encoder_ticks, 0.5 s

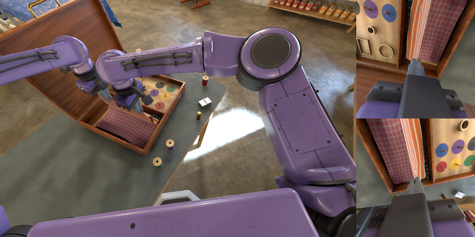R joints 115 -5 69 78 -38 -92 44, 465 103 129, 8 -5 -100, 85 -52 9, 2. L joints 125 45 52 97 -44 -84 -56, 544 230 129, 8 -5 -100, -85 52 -9, 2. Torso joints 680. Base. Camera 120 -8 582, 53 -6 -84, -12 -99 0
3358,1992,2838,2932,1619,1004,2549,2,3465,2561,2639,3151,1550,1090,1413,2,680,0,0,2048

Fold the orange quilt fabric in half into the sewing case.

3365,1922,2809,2986,1543,1058,2649,3,3465,2712,2614,3309,1385,1190,1424,3,681,0,0,2048
